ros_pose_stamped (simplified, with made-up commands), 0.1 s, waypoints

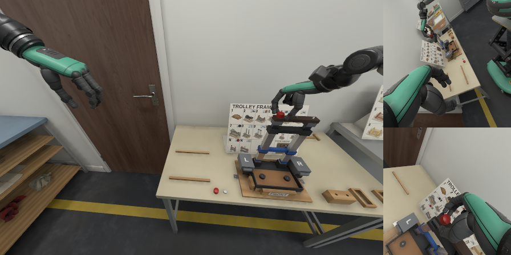R 547 -288 1122, -1 1 -100, 91 41 0, 31, tips 15 24 124, 23 70 125, 7 70 125, -10 40 66, -21 39 60. L 408 335 1211, 0 0 -100, -17 99 0, 38, tips 15 -20 125, 24 -73 125, 7 -74 126, -10 -40 66, -21 -39 60. Base. Head 5 35. Camera 116 8 1375, 78 7 -62, 9 -100 -1
right_pose: {position: {x: 0.5468, y: -0.2876, z: 1.1215}, orientation: {x: -0.543, y: -0.839, z: -0.004, w: 0.006}}
right_gripper: {position: 0.0306}
right_thumb: {thumb_x: 0.0149, thumb_y: 0.0241, thumb_z: 0.1237}
right_index: {index_x: 0.0234, index_y: 0.0695, index_z: 0.1251}
right_middle: {middle_x: 0.0068, middle_y: 0.0698, middle_z: 0.1251}
right_ring: {ring_x: -0.0102, ring_y: 0.0403, ring_z: 0.0657}
right_little: {little_x: -0.0212, little_y: 0.0393, little_z: 0.0597}
left_pose: {position: {x: 0.4081, y: 0.3349, z: 1.2110}, orientation: {x: -0.085, y: 0.996, z: -0.001, w: 0.001}}
left_gripper: {position: 0.0383}
left_thumb: {thumb_x: 0.0154, thumb_y: -0.0201, thumb_z: 0.1246}
left_index: {index_x: 0.0237, index_y: -0.0733, index_z: 0.1254}
left_middle: {middle_x: 0.0067, middle_y: -0.0736, middle_z: 0.1256}
left_ring: {ring_x: -0.0100, ring_y: -0.0400, ring_z: 0.0657}
left_little: {little_x: -0.0210, little_y: -0.0393, little_z: 0.0597}
base: {forward: 0.0000, left: 0.0000, turn_left: 0.000}
head: {pan: 0.089, tilt: 0.604}

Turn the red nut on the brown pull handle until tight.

right_pose: {position: {x: 0.5468, y: -0.2876, z: 1.1215}, orientation: {x: -0.546, y: -0.838, z: -0.003, w: 0.005}}
right_gripper: {position: 0.0282}
right_thumb: {thumb_x: 0.0150, thumb_y: 0.0261, thumb_z: 0.1238}
right_index: {index_x: 0.0234, index_y: 0.0670, index_z: 0.1251}
right_middle: {middle_x: 0.0068, middle_y: 0.0673, middle_z: 0.1250}
right_ring: {ring_x: -0.0103, ring_y: 0.0408, ring_z: 0.0651}
right_little: {little_x: -0.0209, little_y: 0.0393, little_z: 0.0599}
left_pose: {position: {x: 0.4081, y: 0.3348, z: 1.2109}, orientation: {x: -0.085, y: 0.996, z: -0.001, w: 0.006}}
left_gripper: {position: 0.0389}
left_thumb: {thumb_x: 0.0155, thumb_y: -0.0195, thumb_z: 0.1246}
left_ring: {ring_x: -0.0101, ring_y: -0.0403, ring_z: 0.0650}
left_little: {little_x: -0.0208, little_y: -0.0393, little_z: 0.0598}
base: {forward: 0.0001, left: 0.0002, turn_left: 0.000}
